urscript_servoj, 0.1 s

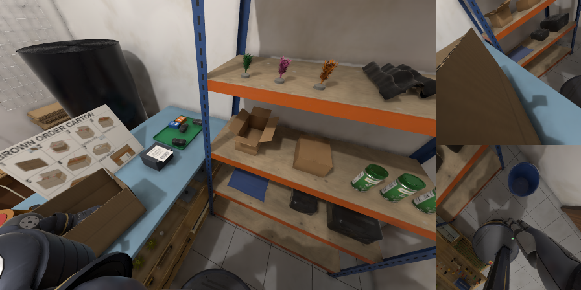R joints 55 124 -124 123 117 -31 51, 90 -381 810, 3 88 -47, 6 -47 -88, 30, tips 56 104 74, 27 144 97, 4 153 102, -18 145 97, -40 122 85. L joints 93 135 -129 118 111 -37 -56, 185 453 805, -6 -16 -99, -94 33 0, 73, tips 16 -2 125, 21 -91 125, 4 -90 126, -13 -91 122, -28 -92 108. Torso joints 684. Base. Head 17 43. Camera 129 24 1401, 70 22 -68, 30 -96 0
servoj([0.9672, 2.1579, -2.1644, 2.1553, 2.0366, -0.5339, 0.8988]) # right
rq_move(176) # right
set_thumb([0.056, 0.104, 0.074]) # right
set_index([0.027, 0.144, 0.097]) # right
set_middle([0.004, 0.153, 0.102]) # right
set_ring([-0.018, 0.145, 0.097]) # right
set_little([-0.040, 0.122, 0.085]) # right
servoj([1.6169, 2.3580, -2.2523, 2.0669, 1.9447, -0.6468, -0.9780]) # left
rq_move(60) # left
set_thumb([0.016, -0.002, 0.125]) # left
set_index([0.021, -0.091, 0.125]) # left
set_middle([0.004, -0.090, 0.126]) # left
set_ring([-0.013, -0.091, 0.122]) # left
set_little([-0.028, -0.092, 0.108]) # left
set_torso([0.684])
set_base([0.000, 0.000, 0.0000])
set_head([0.3002, 0.7494])

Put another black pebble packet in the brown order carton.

servoj([0.9685, 2.1578, -2.1653, 2.1539, 2.0380, -0.5348, 0.8970]) # right
rq_move(177) # right
set_thumb([0.056, 0.104, 0.075]) # right
servoj([1.5870, 2.3702, -2.1968, 2.0931, 1.9530, -0.6691, -0.9571]) # left
rq_move(59) # left
set_thumb([0.016, -0.003, 0.125]) # left
set_middle([0.004, -0.091, 0.126]) # left
set_ring([-0.013, -0.092, 0.122]) # left
set_base([0.000, 0.000, -0.0001])
set_head([0.2985, 0.7493])
